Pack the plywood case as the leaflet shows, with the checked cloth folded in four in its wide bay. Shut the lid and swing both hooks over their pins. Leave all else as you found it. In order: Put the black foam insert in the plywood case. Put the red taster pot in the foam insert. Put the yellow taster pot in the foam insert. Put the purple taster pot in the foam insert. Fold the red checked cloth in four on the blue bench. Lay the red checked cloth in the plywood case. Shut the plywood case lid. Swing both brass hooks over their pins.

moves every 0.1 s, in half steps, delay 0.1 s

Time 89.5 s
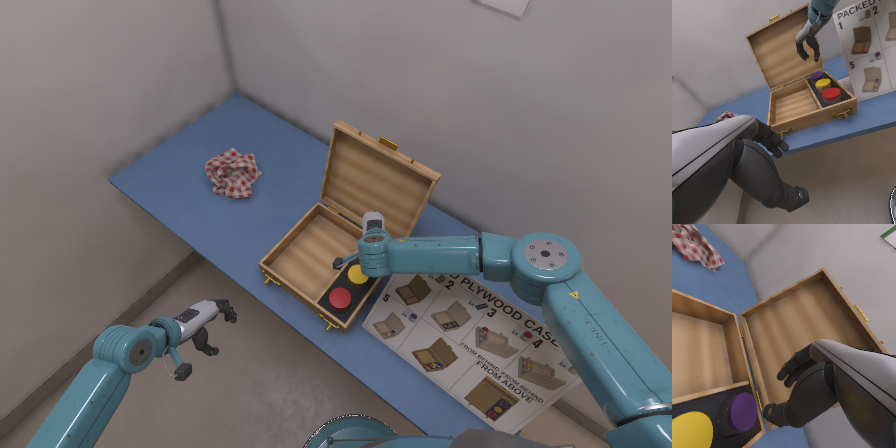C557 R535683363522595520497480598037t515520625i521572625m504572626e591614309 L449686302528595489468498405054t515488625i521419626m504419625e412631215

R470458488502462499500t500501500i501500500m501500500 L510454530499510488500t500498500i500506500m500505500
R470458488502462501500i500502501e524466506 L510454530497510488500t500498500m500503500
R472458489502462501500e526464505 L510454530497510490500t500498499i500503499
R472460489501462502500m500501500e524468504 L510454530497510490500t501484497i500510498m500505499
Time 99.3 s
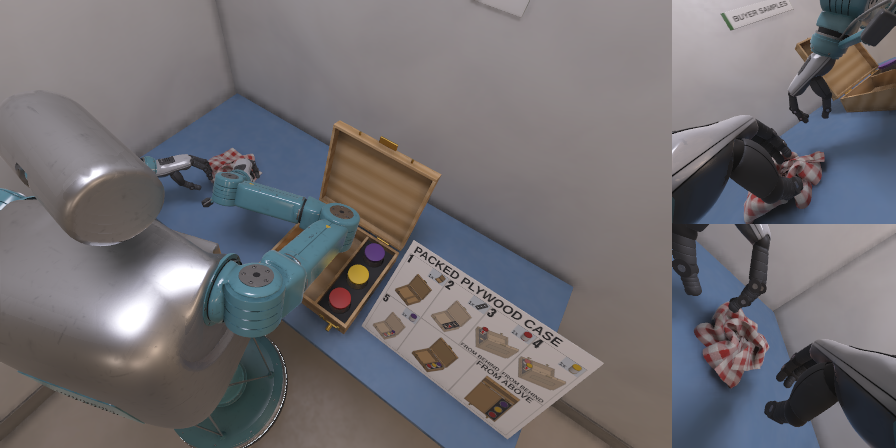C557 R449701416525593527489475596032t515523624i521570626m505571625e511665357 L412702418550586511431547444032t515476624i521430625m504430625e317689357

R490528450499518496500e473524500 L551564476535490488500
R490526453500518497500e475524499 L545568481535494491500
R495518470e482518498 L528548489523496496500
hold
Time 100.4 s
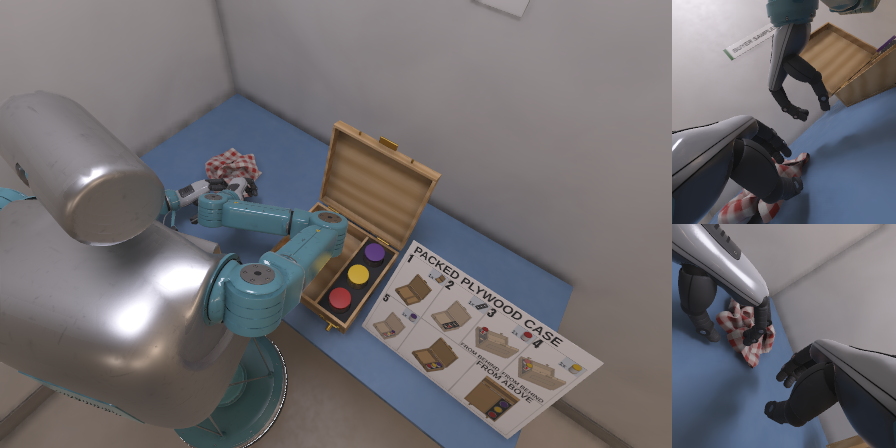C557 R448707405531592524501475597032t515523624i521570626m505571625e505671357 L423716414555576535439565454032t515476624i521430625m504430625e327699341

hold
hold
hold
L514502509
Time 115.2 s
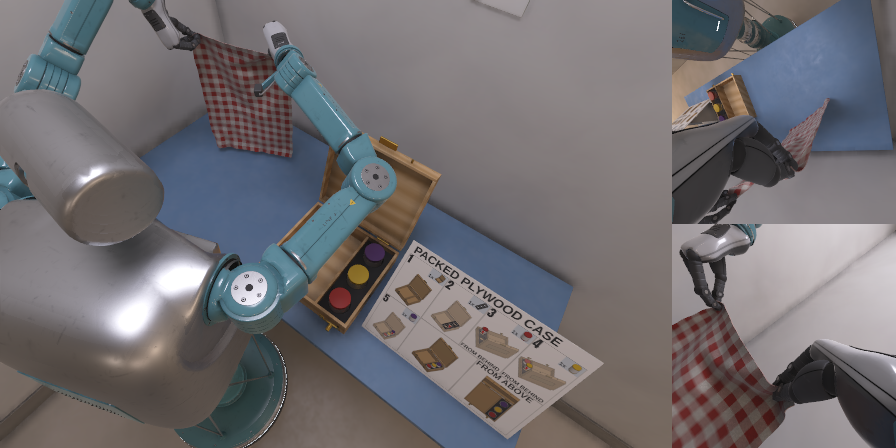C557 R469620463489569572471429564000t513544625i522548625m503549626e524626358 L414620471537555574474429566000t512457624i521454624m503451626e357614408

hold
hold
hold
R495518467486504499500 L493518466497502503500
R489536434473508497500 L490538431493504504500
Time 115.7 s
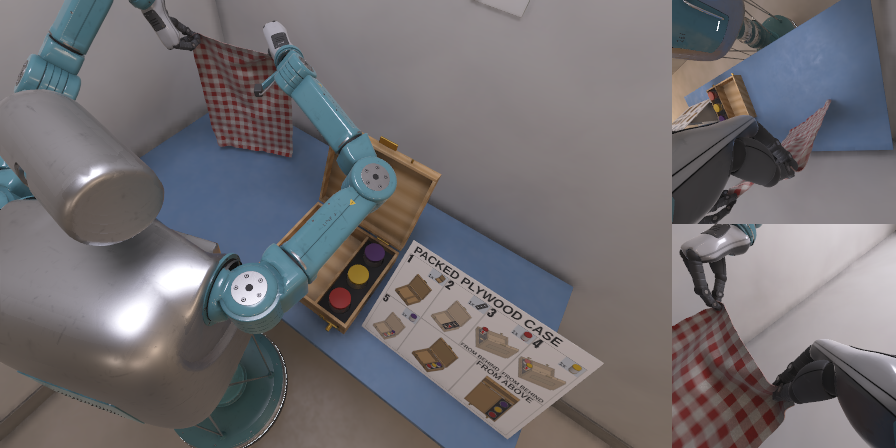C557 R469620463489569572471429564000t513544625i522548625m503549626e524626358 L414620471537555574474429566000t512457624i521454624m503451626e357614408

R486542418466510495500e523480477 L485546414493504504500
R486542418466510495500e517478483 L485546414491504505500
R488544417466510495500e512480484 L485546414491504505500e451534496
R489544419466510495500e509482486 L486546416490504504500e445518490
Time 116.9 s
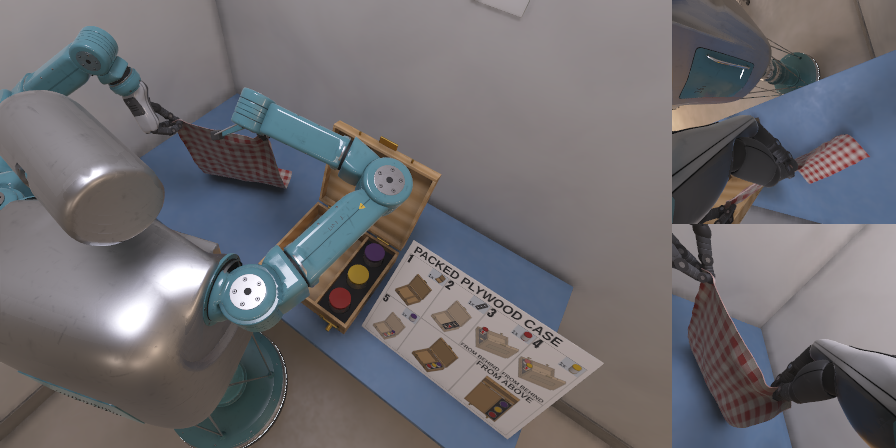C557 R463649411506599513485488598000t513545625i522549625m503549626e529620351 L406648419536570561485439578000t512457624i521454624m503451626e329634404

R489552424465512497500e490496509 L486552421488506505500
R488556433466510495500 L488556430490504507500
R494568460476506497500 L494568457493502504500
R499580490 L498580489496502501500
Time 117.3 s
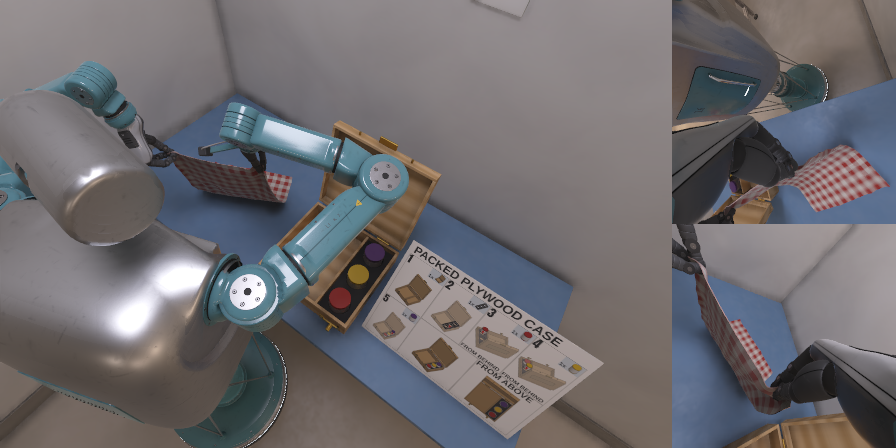C557 R461659394508599488493513599000t514545625i522550625m503549626e528620353 L404659402535575556490444582000t512457624i521454624m503451626e325638401

R502586511 L501586510
R503580519 L502580517
R504550513 L501550513
R501518504 L501518504
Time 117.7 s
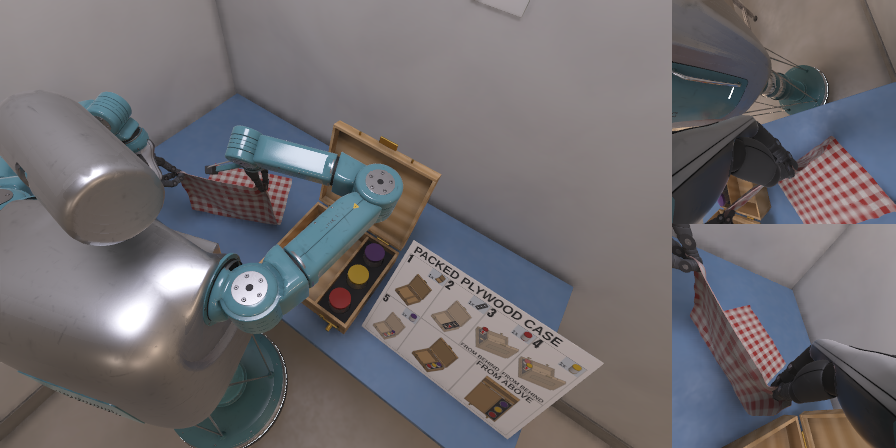C557 R461676395509598483494517598000t514545625i522550626m503549626e528629354 L404676403535577554490446583000t512457624i521454624m503451626e322647398

hold
hold
hold
hold
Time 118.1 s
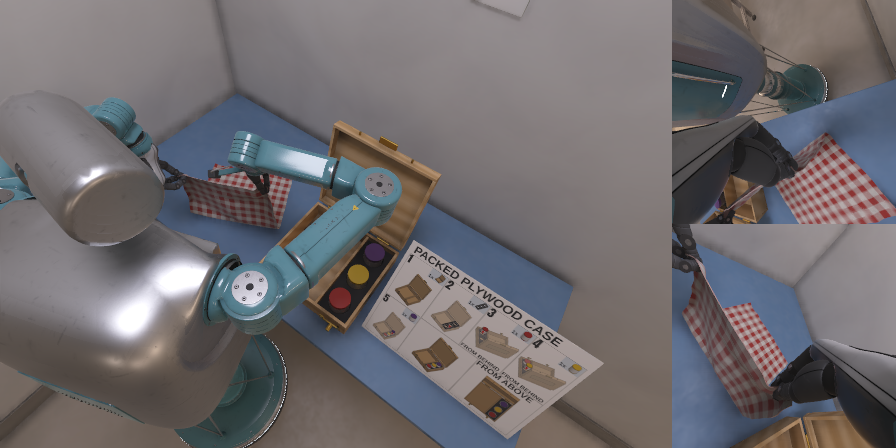C557 R461679395509598483494517598000t514545625i522550626m503549626e528631354 L404679403535577554490446583000t512457624i521454624m503451626e321649397

hold
R499498501
hold
hold
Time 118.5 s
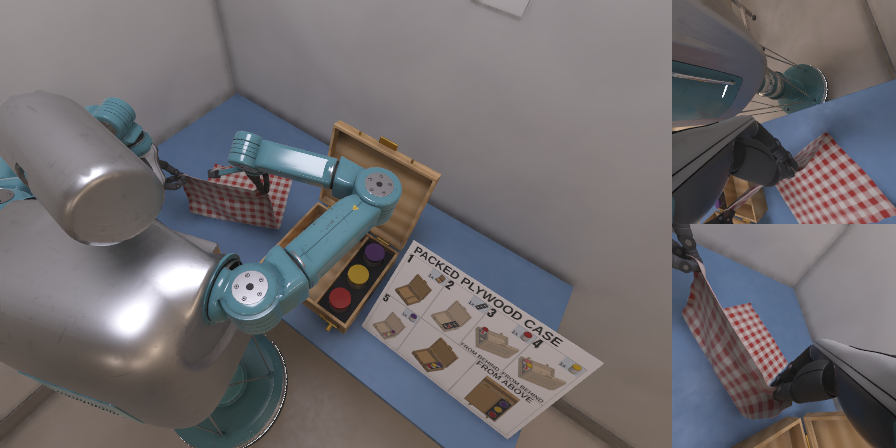C557 R461679395509598483494517598000t514545625i522550626m503549626e528631354 L404679403535577554490446583000t512457624i521454624m503451626e321648397

hold
hold
hold
hold
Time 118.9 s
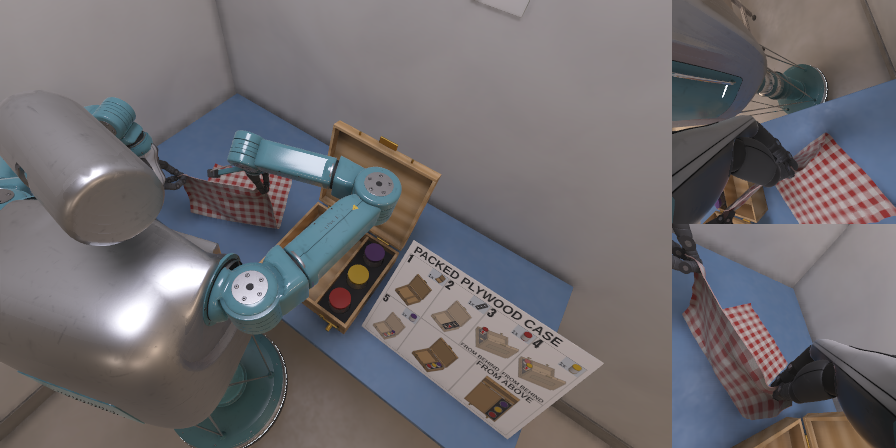C557 R461679395509598483494517598000t514545625i522550626m503549626e528631354 L404679403535577554490446583000t512457624i521454624m503451626e321648397

hold
hold
R503516527495510497500 L503514530496500504500e507498505
R504532553492522497500 L507530561494502508500
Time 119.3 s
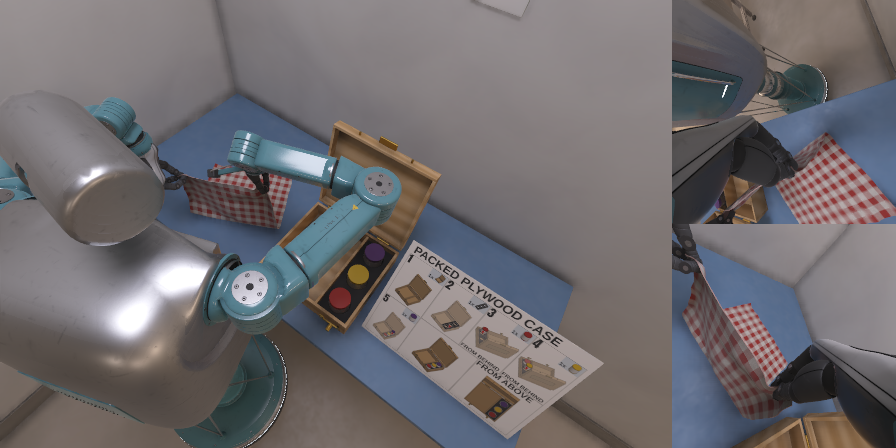C557 R461679396509598483495517598000t514545625i522550626m503549626e528631354 L404679404535577554491446584000t512457624i521454624m503451626e321648397

R505540565490526495500 L507538577492502509500
R505540563490524495500e461510532 L507540574491500508500
R505540557495520497500e466510525 L506540567488500505500
R507544556500516497500 L508542563489498502500
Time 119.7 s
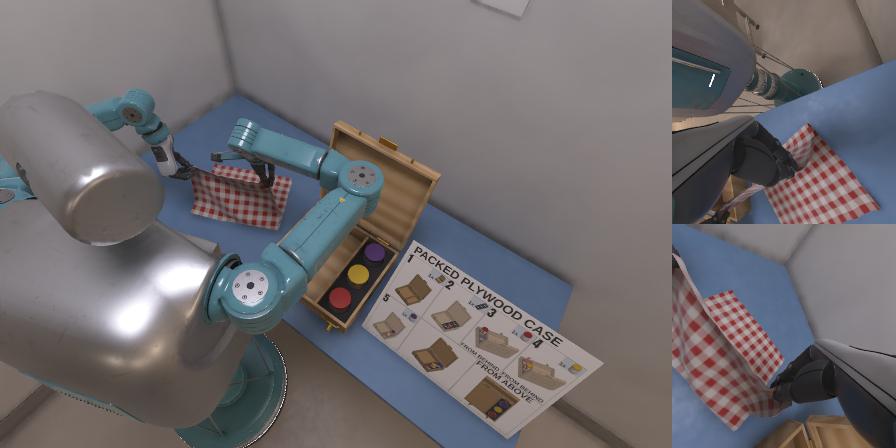C557 R462687408508596474513525596000t514545625i522550626m503549626e520633361 L405687419531582548494451587000t512457624i521454624m503451626e326650400

R508548551504508499500 L508546557487496498500
R509550549508504500500 L508550551485494495500
R509550546510502502500 L509550549483494493500
R509550543510500502500 L509550546483494493500
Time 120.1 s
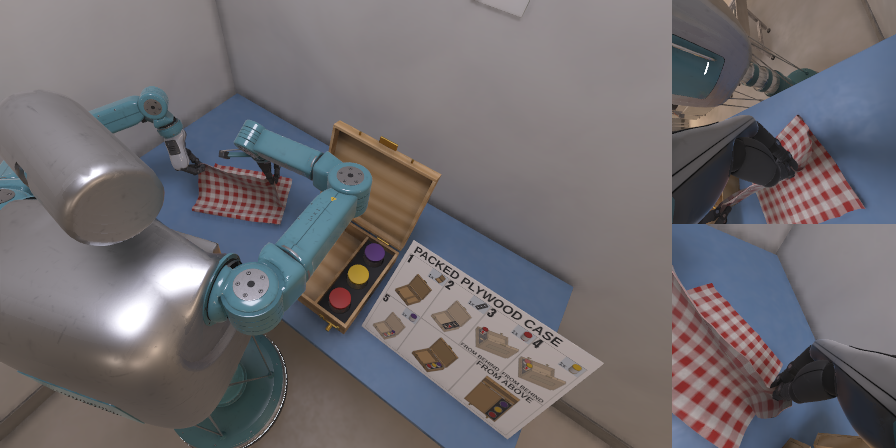C557 R463697419507597477519522596000t514545625i522550626m503549626e515638364 L407697430531587539491462592000t512457624i521454624m503452626e332654401

R510552544510500502500 L509550546484494491500
R510552544510500502500 L510550547484494491500
R509552543510502502500 L509552549483494493500
R509550543510502499500e481522506 L509550549483494493500
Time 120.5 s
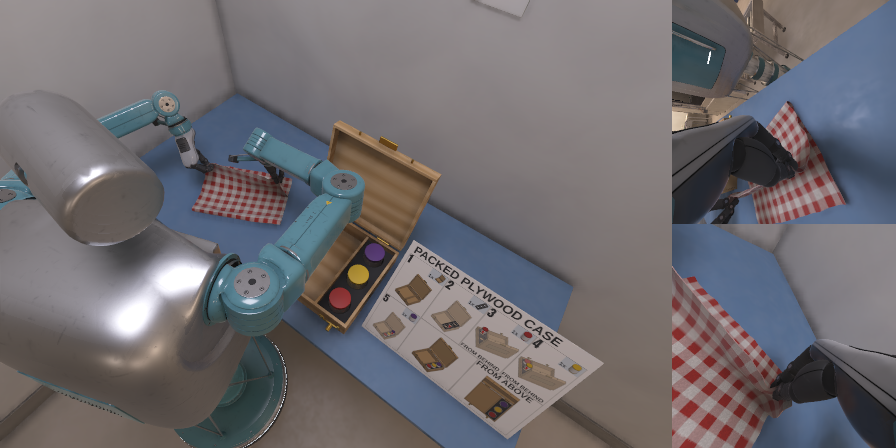C557 R465708429506598482518516597000t514545625i522550626m503549626e513644364 L409708440535589529485475596000t512457624i521454624m503452626e339658402

R509550543508502500500 L507550547483494493500
R508546541510500502500 L507548544486492494500
R507532526 L506530527492494497500
R504512510 L502510511
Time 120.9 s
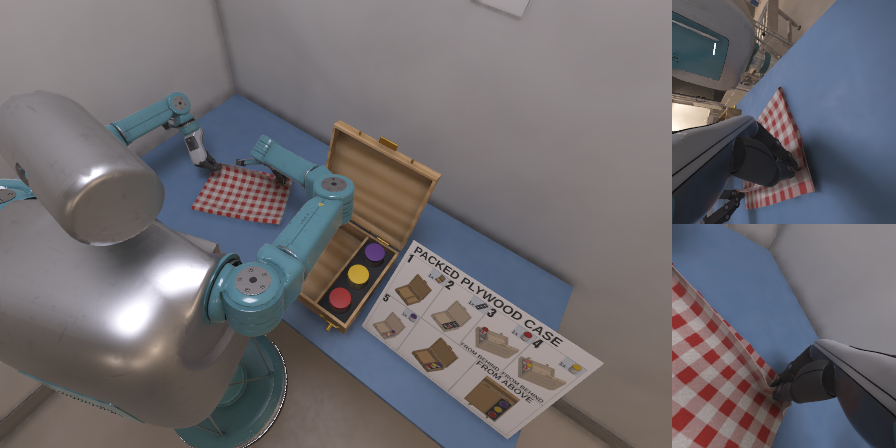C557 R467718438505599488519511598000t514545625i522550625m503549626e508650366 L411719449539590520480487597000t512457624i521454624m503452626e354660404

hold
hold
hold
hold
Rt507542476i495471483 Lt508461478i496525485
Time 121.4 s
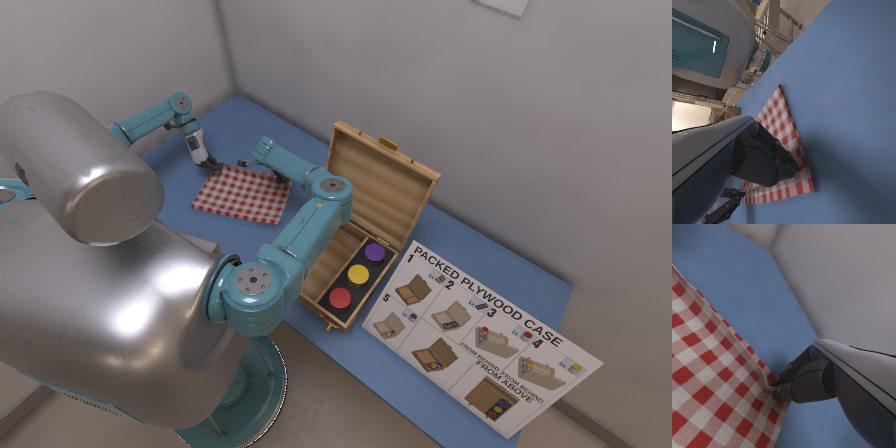C557 R467719438505599489519510598000t514545625i522550625m503549626e507651366 L411719449538590520480487597000t512457624i521454624m503452626e357659405

Rt506531484i496480490m502490493 Lt507471485i497516491m502509494
Rt503506495i499499497m501506498 Lt504494496i500496500m500494498
Rt501488499i499515500m499518500 Lt503514500i500482501m499482501
Rt500482500i498517500m498518500 Lt502519501i499481501m498485500
Rt501478500i498517499m498514499 Lt503521502i499481500m499487499
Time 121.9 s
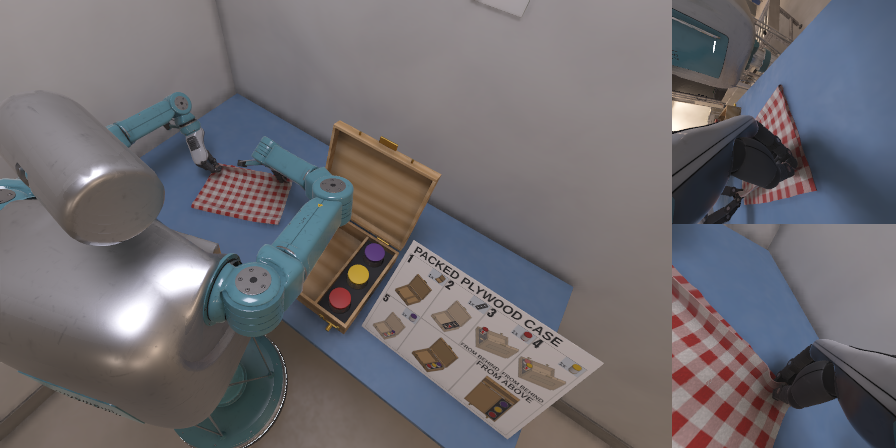C557 R467719438505599489519510598000t514544623i522554625m505556625e507651366 L411719449538590520479487597000t513457622i522448625m504443626e357659405

Rt500488500i499507500m500504499 Lt501510501i499492500m500495499
Rt500496500i500501500 Lt500502500i500498500m500499499
Rt500501501 Lt500498500
Rm500499500 Lm500501500
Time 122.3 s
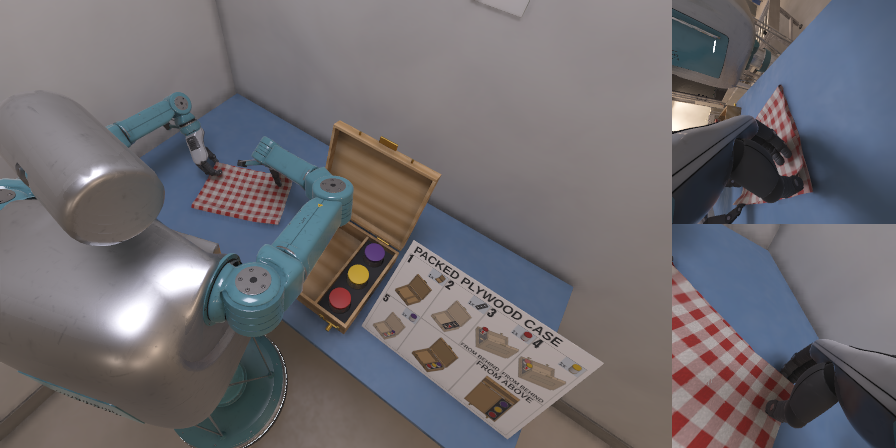C557 R467719438505599489519510598029t515525624i521569625m504569625e507651366 L411719449538590520479487597029t516476624i521431625m504432625e357659405

Li500501500
hold
hold
R506498500 L497498503
R513496502 L490496507
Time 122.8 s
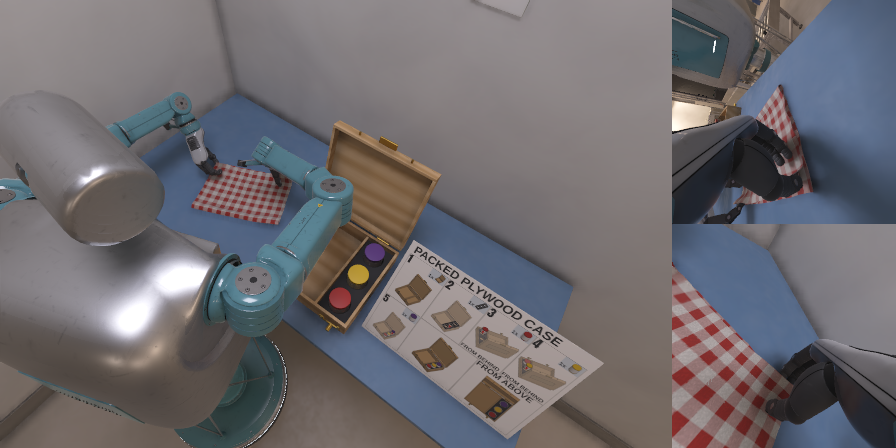C557 R467719438505599489519510598027t515526625i521568625m504568625e507651366 L411719449538590520479487597026t516474624i521433625m504433625e357659405

R524488506 L479488513
R532476506 L472476517
R521450500 L478450509
R505428493 L492428494
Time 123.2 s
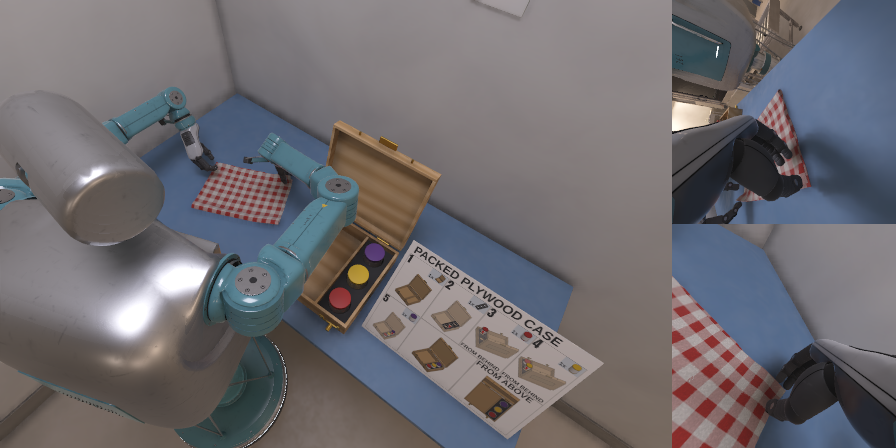C557 R473715439505599488519510598027t515526625i521568625m504568625e510649365 L406715452538590520479487597026t516474624i521433625m504433625e356657405

R486436494500490500500e514462501 L505434479496492501500e459484502
R478460496503478500500 L516458470493484504500e465494497
R475482499503470500500 L522482464490478504500e471506494
R476494500501464501500 L525494462488474505500
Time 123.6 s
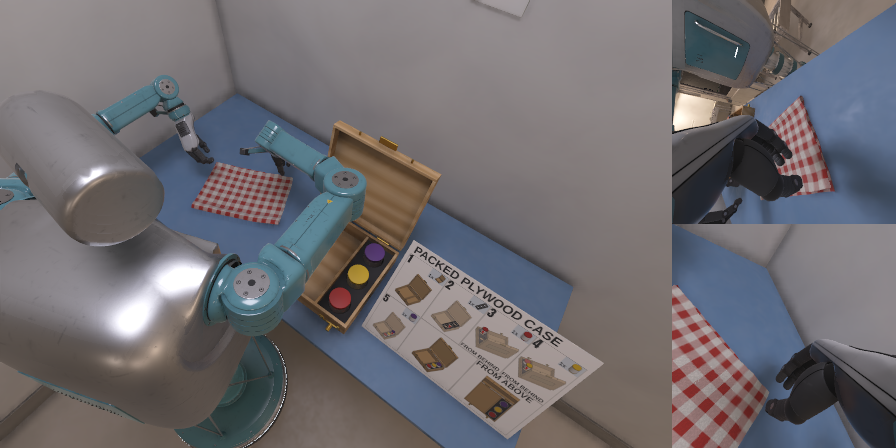C557 R469704438506599491509509599027t515526625i521568625m504568625e513643364 L408703447535591520472489595026t516474624i521433625m504433625e348655405

R474500501503462503500 L525502462488472505500
R474502504504462502500 L526502463488472505500
R471504504504462502500 L526504460488472505500
R471504504503462503500 L526504460488472505500
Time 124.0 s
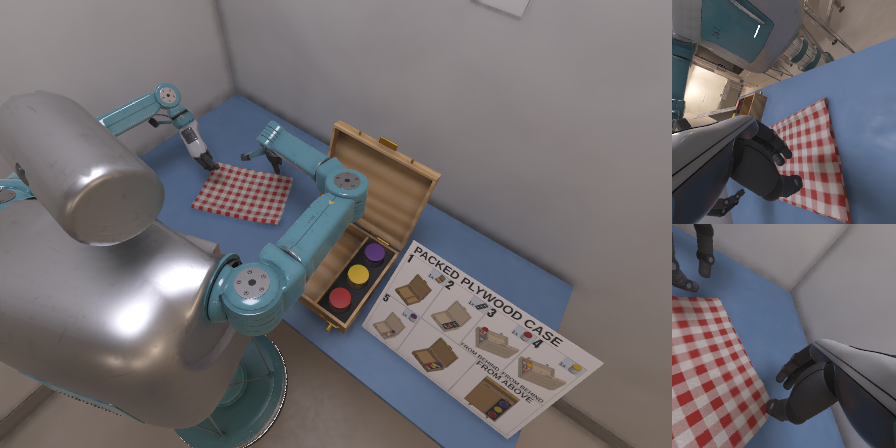C557 R464703439507600495481507598027t515526625i521568625m504568625e514643364 L413703439527594519454495588026t516474624i521433625m504433625e344657403

R473504503503464503500 L525504462488472505500
R474504504504464502500 L525504462488474505500
R471504504504462502500 L525504462488474505500
R471504504504462502500 L525504462488472505500
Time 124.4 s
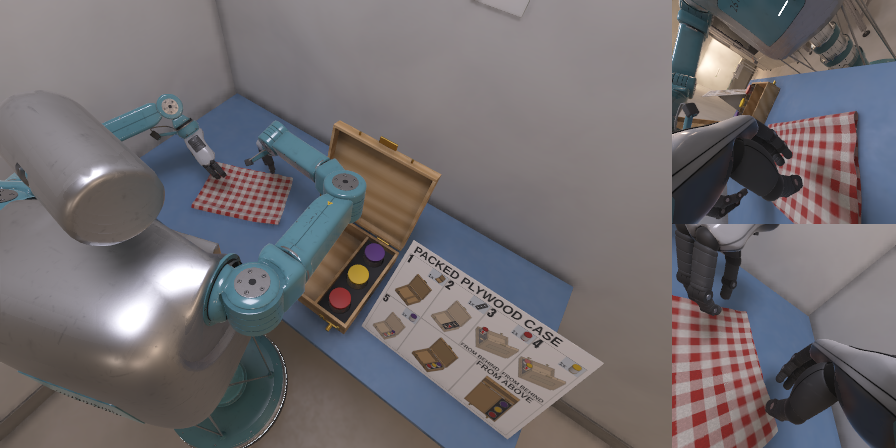C557 R458704440507600499455504589027t515526625i521568625m504568625e513644364 L418704431520597516437500578026t516474624i521433625m504433625e341660402

R473504503503462503500 L526504463488472505500
R474506504503462503500 L526504460488472505500
R473506506504462502500e480506510 L526504463488472505500
R471504504503462500500 L525504462488472505500
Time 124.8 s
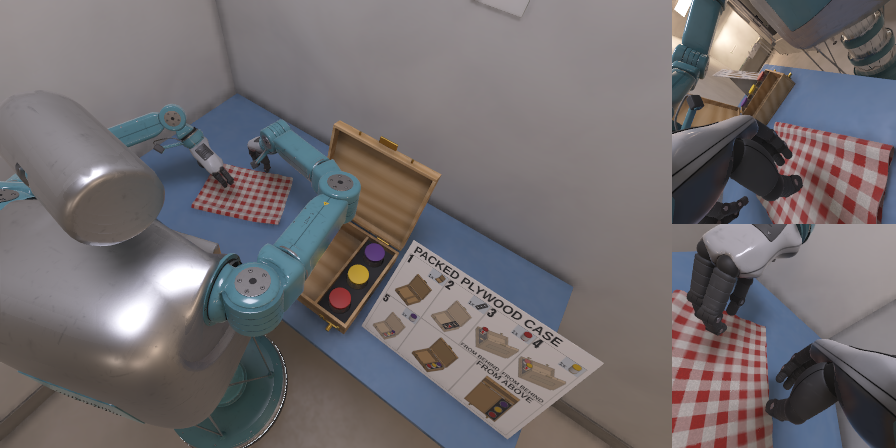C557 R452705441505600502432501574027t515526625i521568625m504568625e510647365 L423705423513599512422503563026t516474624i521433625m504433625e340663400

R473504503503462500500 L525504462488474505500
R473504503504462502500 L525504462490474504500
R474504504504462502500 L526504463490472504500
R474504504503464500500 L525504462488472505500e503502500
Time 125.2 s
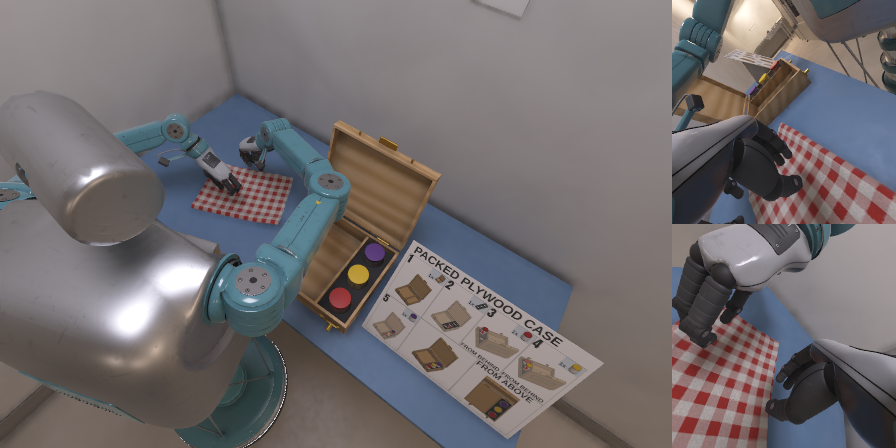C557 R446706441503600506415499552027t515526625i521568625m504568625e505649368 L429706415507600506411504546026t516474624i521433625m504433625e340665399

R474506504503462500500 L525504462488472505500
R474506504504464502500 L525504465490474507500
R483502502503476503500 L516502475493482504500
R493500501
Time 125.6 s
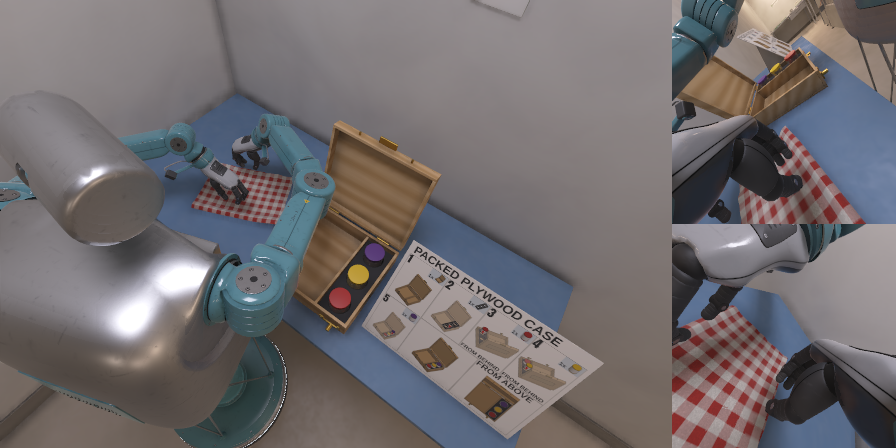C557 R441707442500600509404497529027t515526625i521568625m504568625e496651370 L434707407502600499404503528026t516474624i521433625m504433625e341666399

hold
hold
R503514503t500498499i500502500m500502500 L500514503t500503500i500497500m500497500
R504528504500500497500t500492499i500508500m500508500 L500528506500502500500t500508500i500492500m500492500
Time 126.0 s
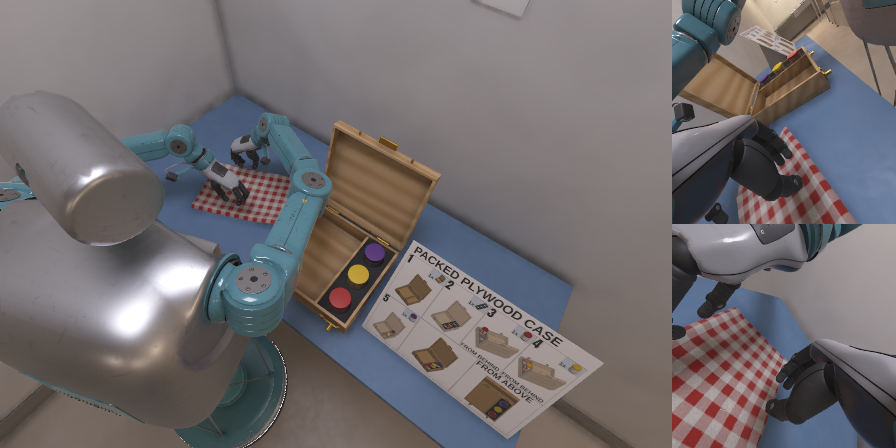C557 R441707442499600509404497527027t515526625i521568625m504568625e494652371 L434707406503600499403503526026t516474624i521433625m504433625e341666399

R501534504t500489500i500511500m500511500 L501534507t500511500i500488500m500489500
R503532506 L501532507i500491500
R504532504500502500500t500495500 L500534506
R501534504 L500534503
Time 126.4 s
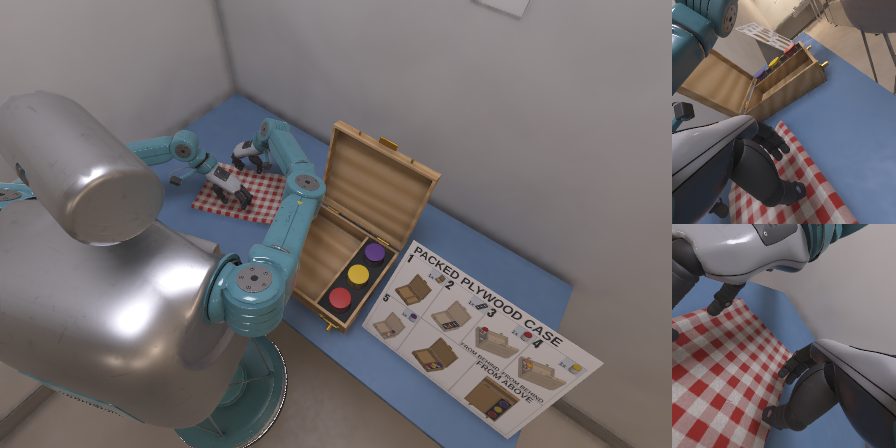C557 R441714443500600508404498527048t515516624i521578625m504578625e490654371 L434714408503600498404503527048t515484624i521421625m504422625e342668398

R500534503 L500536503
R500534500 L500534500
R500522500 L500522500
R500508500
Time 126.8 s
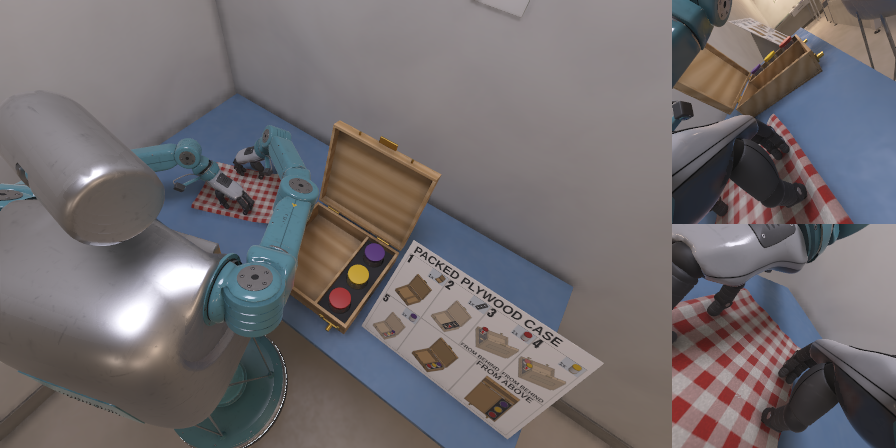C557 R441721444500600508404498528049t515515624i521579625m504579625e486657370 L434721408503600498404503527049t515485624i521421625m504421625e342671396

hold
hold
Rt500505500i500495500m500495500 Lt499494500i500505500m500505500
L499504501500502500500
Rt500505500i500495500m500495500 Li500505500m500505500
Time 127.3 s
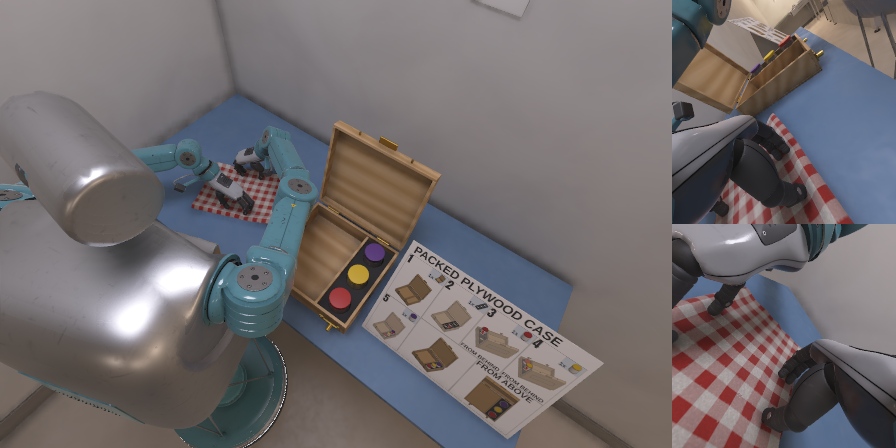C557 R441721444501600509404498528046t515516624i521577625m504576625e485657370 L434721408502600499404502527046t515484624i521423625m504424625e343672396

Rt501504500i500495500m500495500 L500504500t500495500i500505500m500505500
Rt501504500i500495500m500495500 Li500505500m500505500
Rt501504500i500495500m500495500 Lt500496500i500505500m500505500
Rt500504500i500495500m500495500 Lt500496500i500505500m500505500
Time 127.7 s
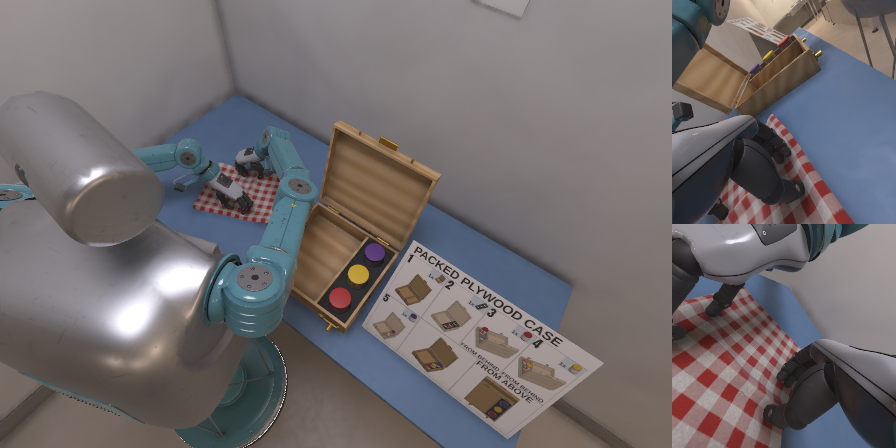C557 R441721444501600509404498528036t515520624i521571625m504570625e485657370 L434721408502600499404502528036t515480624i521429625m504430625e343671396

Rt500504500i500495500m500495500 Lt500495500i500505500m500505500
Rt500504500i500495500m500495500 Lt500495500i500505500m500505500
Rt501504500i500495500m500495500 Lt500495500i500505500m500505500
Rt501504500i500495500m500495500 Lt501494500i500505500m500505500
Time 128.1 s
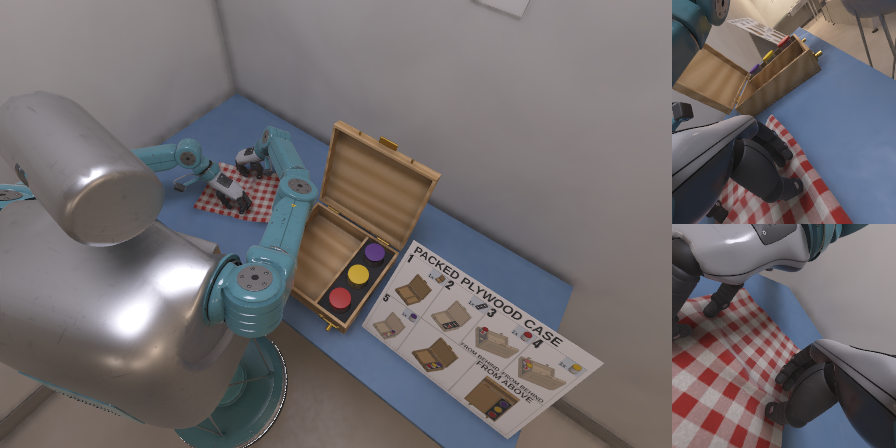C557 R441721444501600509404498528027t515523624i521565625m504564625e485657370 L434721408502600499404502528026t515477625i521435625m504436625e343671396

Rt500505500i500495500m500495500 Lt501494500i500505500m500505500
Ri500494500m500495500 Lt501494500i500505500m500505500
Rt500505500i500494500m500495500 L500504500t500494500i500505500m500505500
Rt500505500i500494500m500495500 Lt500494500i500506500m500506500
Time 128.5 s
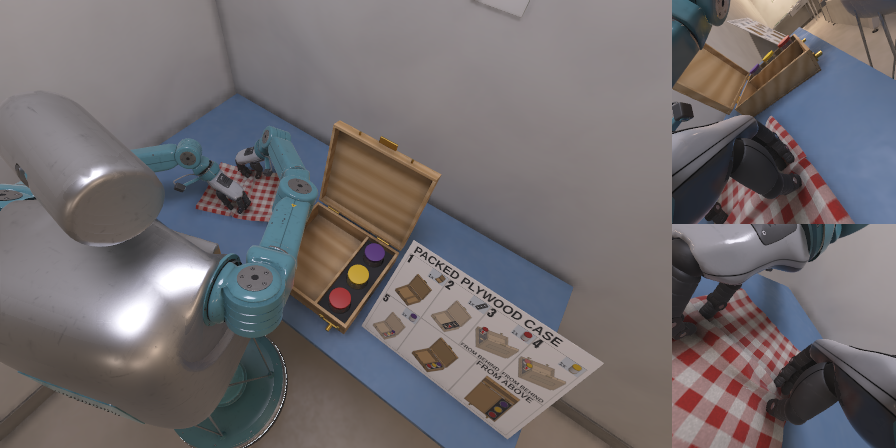C557 R441721444500600509404498528016t515527624i521559626m504558625e486657370 L434721408502600499404502528015t515471625i521441626m504442626e343671396

Rt500505500i500493499m500495500 Lt500494500i500506500m500506500
Rt500506500i500492499m500495500 Li500507499m500507499
Rt500507500i500493499m500495500 Lt500498499i500508499m500507499
Rt500508500m500494500 Li500507499m501502499
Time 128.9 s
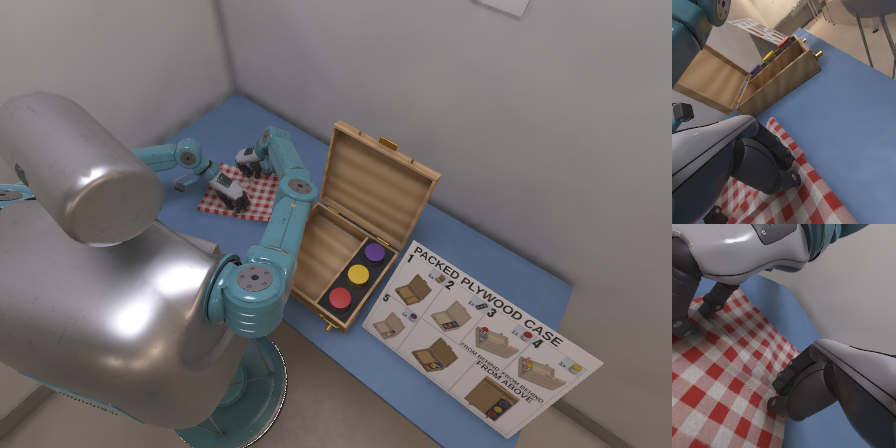C557 R441721444500600509404498528008t515530625i521553626m504552626e486657370 L434721408502600499404503528007t515469625i521448626m503446627e343671396

Rt501511497i499493497m500497498 Lt501488497i499504498m501505497
R503506500t503528490i498481492m501491495 Lt502472491i498513494m501509495
Rt505542480i496472486m501486492 Lt505459481i498520488m501514492
Rt506545476i497470483m501484491 Lt506456476i498524485m501513492
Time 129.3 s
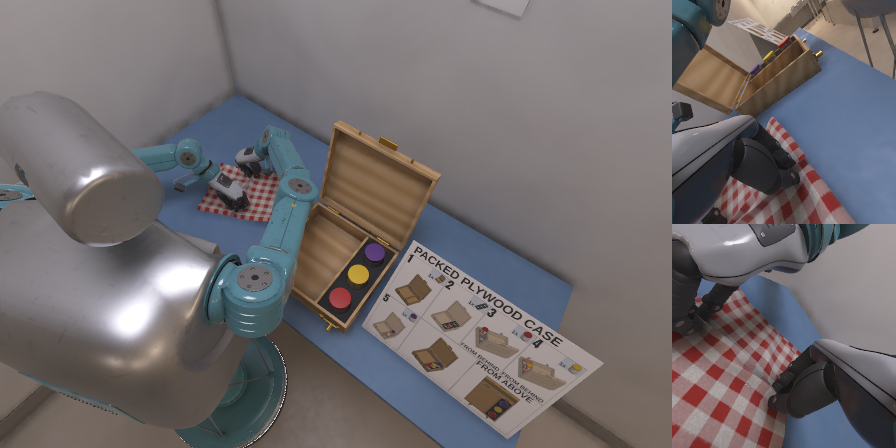C557 R441721444500600509404498528001t515533625i520549625m504549625e486657370 L434721408502600499404503528000t514467625i520452625m504451624e343672396

Lm501513493
Lt506458477
Ri496473484
Lt506458477
R500492500m501485491 L500488500i497527485
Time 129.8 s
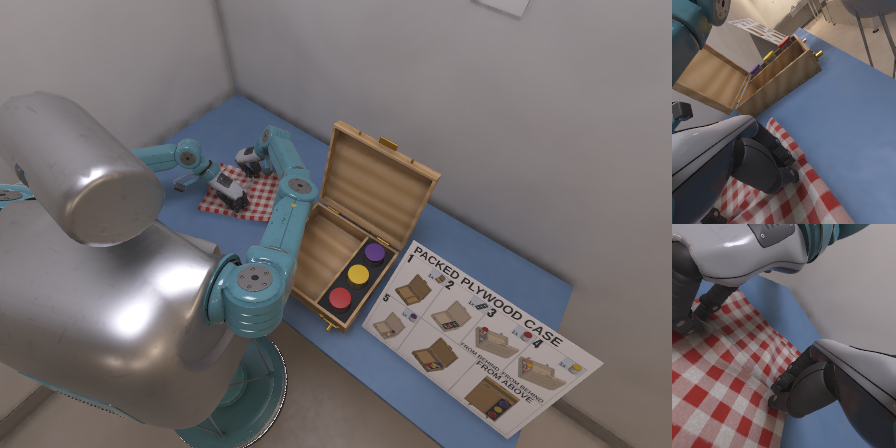C557 R441721444500600509404498528000t515533625i521548625m505548625e486657370 L434721408503600499404503528000t515465624i521450625m505451625e343672396

R500464500t506546475 L500460500
R501438501m501484491e534466505 L500436500m501514492
R503426500e534460505 L500428497t506457477i497527484m501514492
R502430496e531466499 L500430494
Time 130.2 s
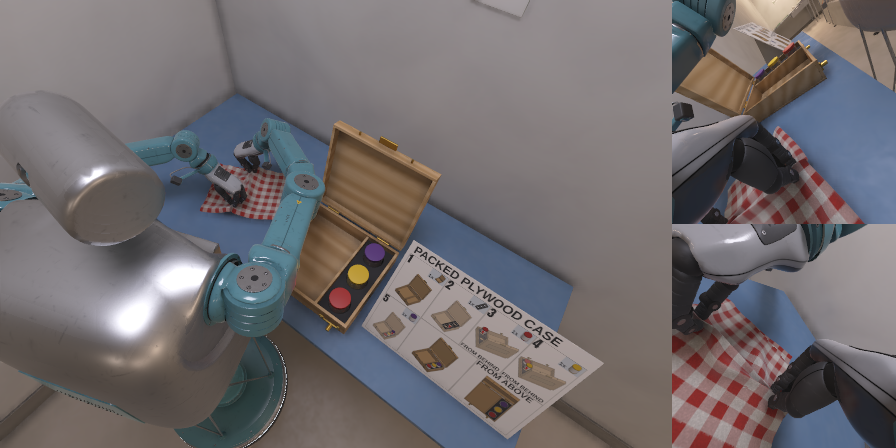C557 R441712444501600509404498528000t515533625i521548625m504548626e490654371 L434712408502600499404503527000t515465624i521451625m504451625e342669398

R503436489500502503500e540472497 L498434489501502499500
R510448481500510500500 L492448483507508496500i497527484m502515492
R511462474500520497500 L490464480517518492500
R513474467500526497500 L487476477523524490500
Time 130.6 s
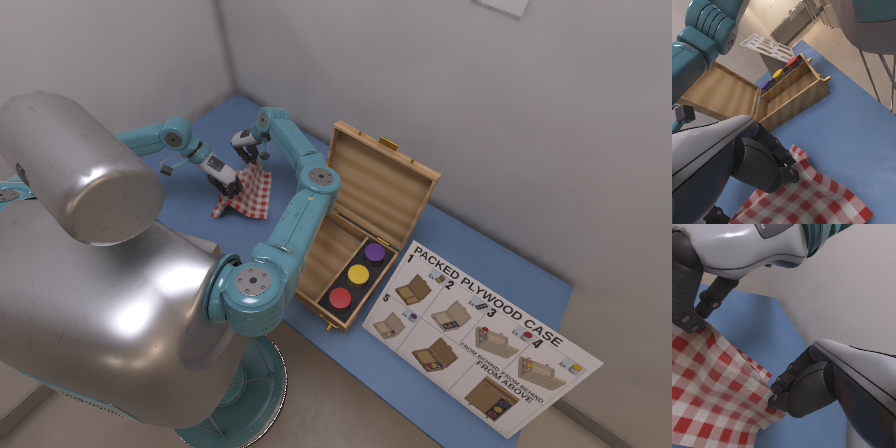C557 R443700441501600509405498532000t515533625i521547625m504548626e499647370 L433700406504600503405503531000t515465625i521451625m504451625e341664400

R515482460501526499500 L486480472523528490500t506456476
R516482458501526499500 L486482469522528488500i497528484
R518484457500528497500 L486484469522528488500
R515484457500528497500 L483486469525526489500
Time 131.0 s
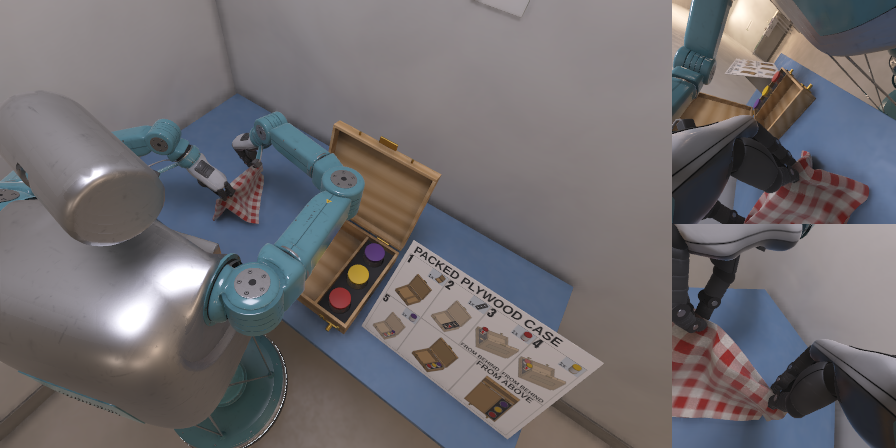C557 R446695433505599510414499550000t514533625i521547625m504548626e512643365 L431695400515597518413504550000t515465625i521451625m504451625e335662399

R515484457500528497500 L483486469525526489500
R513486467501522499500 L487488477517520492500
R507494483 L495494488507510496500
L499498499501504499500
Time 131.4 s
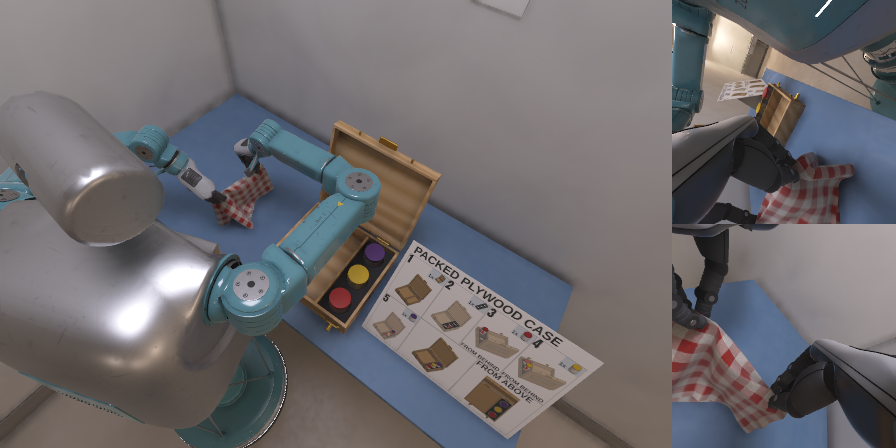C557 R449692425508599511423499564000t514533625i521547625m504548626e520639361 L428692395525592530423500563000t515465625i521451625m504451625e330662397

L500500500
hold
hold
hold
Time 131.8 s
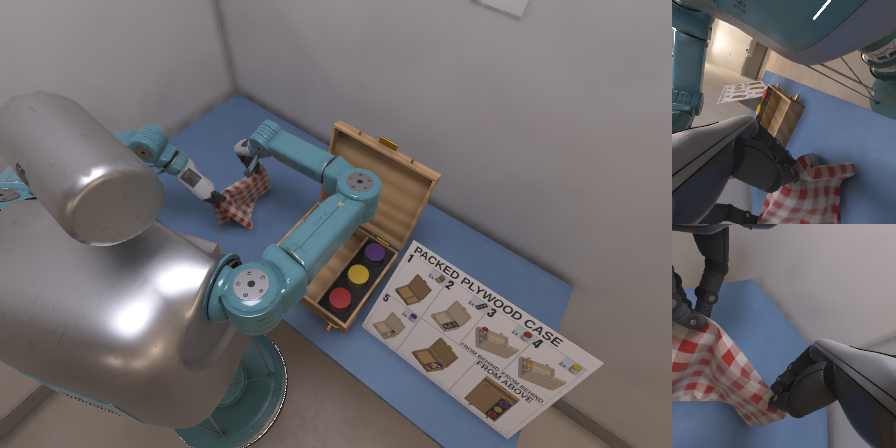C557 R449692425508599510424500564000t514533625i521547625m504548626e520639360 L428692395525592529423501564000t515465625i521451625m504451625e330662397

hold
hold
hold
hold
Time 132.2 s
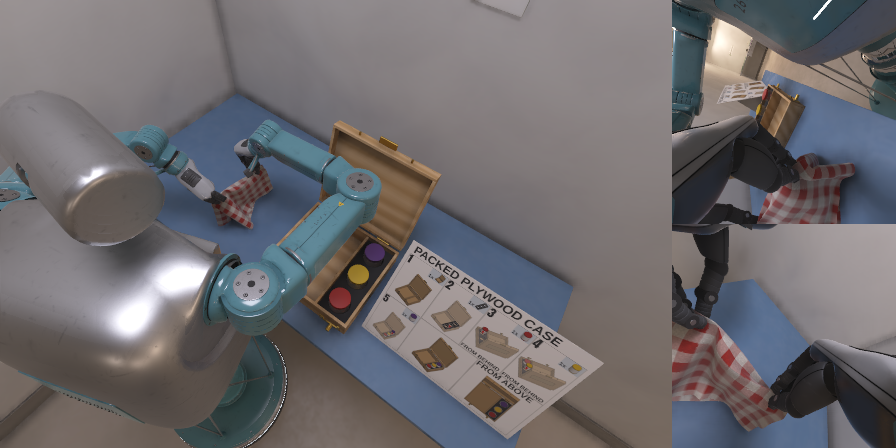C557 R449692425508599510423500564000t514533625i521547625m504548626e520639360 L428692395525592529423501564000t515465625i521451625m504451625e330662397

hold
hold
hold
hold
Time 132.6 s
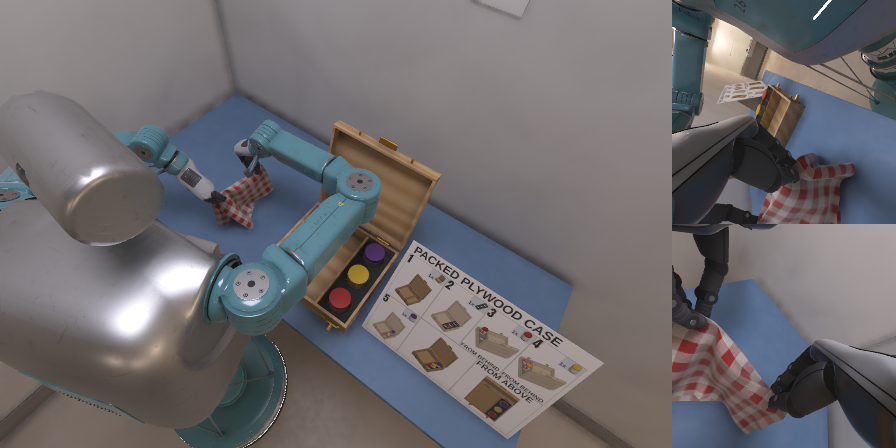C557 R449692425508599510423500564000t514533625i521547625m504548626e520639360 L428692395525592529423501564000t515465625i521451625m504451625e330662397

hold
hold
hold
hold
hold
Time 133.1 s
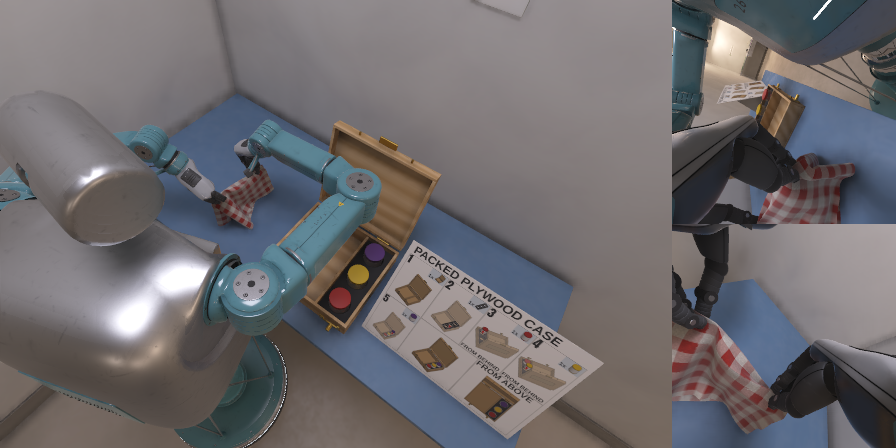C557 R449692425508599510423500564000t514533625i521547625m504548626e520639360 L428692395525592529423501564000t515465625i521451625m504451625e330662397

hold
hold
R529500479497502497500e524490481 L528502477499500499500
R560502457496502496500e548486460 L558502456497502497500
R575502446495500494500 L574500445499502496500
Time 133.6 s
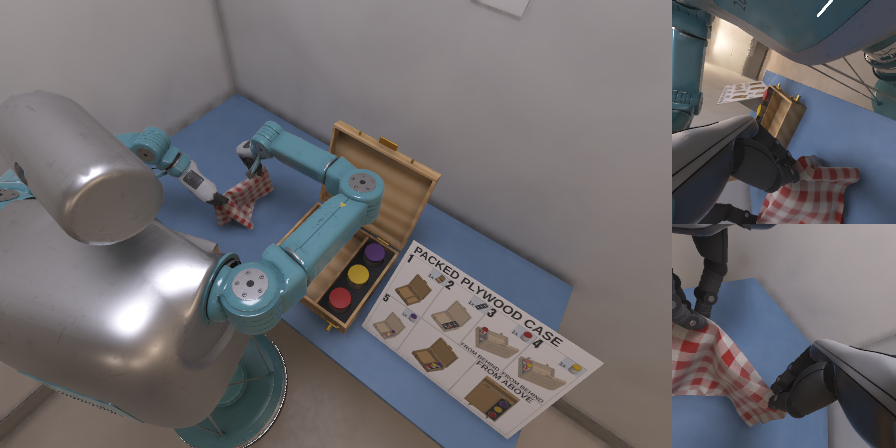C557 R453692422510599509424502565000t514533625i521547625m504548626e522638359 L432692392526592529423502564000t515465625i521451625m504451625e332662397

R574502445495500494500 L574502445499502496500
R571502447495502494500 L572502446496502496500
R572502446492502494500 L572502446496502496500
R572502446492500494500 L572500446496502496500
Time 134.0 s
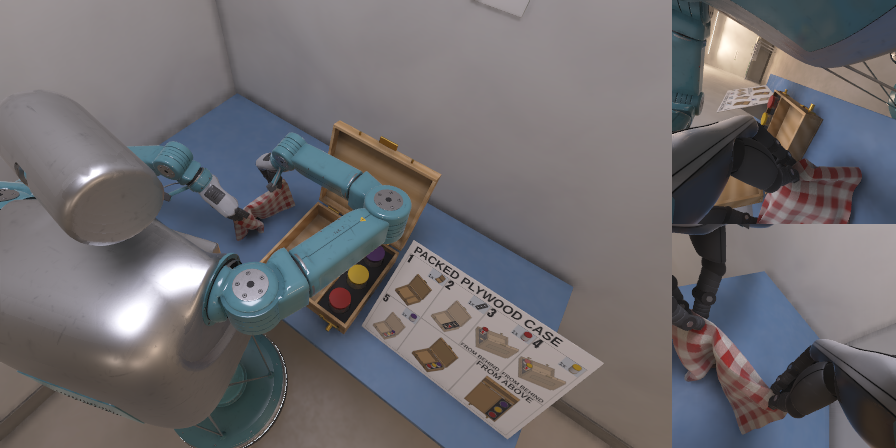C557 R469693411514599506425507566000t514533625i521547625m504548626e533636348 L448693381529592526424505565000t515465625i521451625m504451625e348667400

R572502446495500494500 L571502444497504494500
R571502447495500494500 L571502447497504494500
R571504447493502493500e532488437 L571504447495502494500
R568508450493502493500e526488439 L568508447495502494500
